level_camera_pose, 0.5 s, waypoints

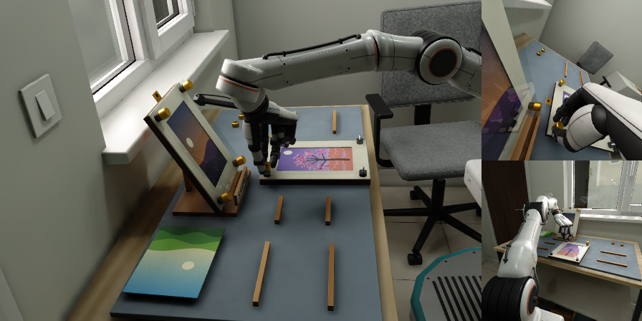R 4 563 1047, -1 100 -2, 43 2 90, 14, tips 22 47 177, 35 81 179, 9 84 178, -14 60 80, -31 59 73. Base. Camera 632, -5 47 88, 99 10 0
R501641512499600498543502590014t500500500i500500500m500500500r500500500l500500500 B500500500

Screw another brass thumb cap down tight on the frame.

R501641511499600498543502590029t500494500i500512499m500507500r500498505l501498505
